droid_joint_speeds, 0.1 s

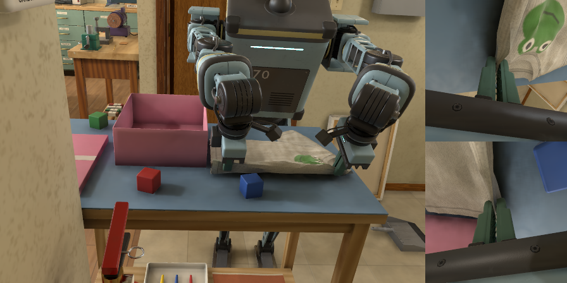R joints 119 -3 -94 13 98 -112 -78, 622 -154 34, -40 -3 -91, 91 8 -40, 4. L joints 117 3 -86 32 99 -110 -54, 604 112 30, -41 -3 -91, -91 -7 41, 4. Torso joints 366. Base. Camera 1342 -192 434, -90 0 -43, -3 100 5

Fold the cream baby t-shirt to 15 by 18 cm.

[0.00, -0.02, -0.01, -0.04, 0.00, 0.00, -0.03, 1.00, 0.00, 0.00, 0.00, 0.00, 0.00, 0.00, 0.00, 1.00, 0.001, 0.000, 0.000, 0.00]
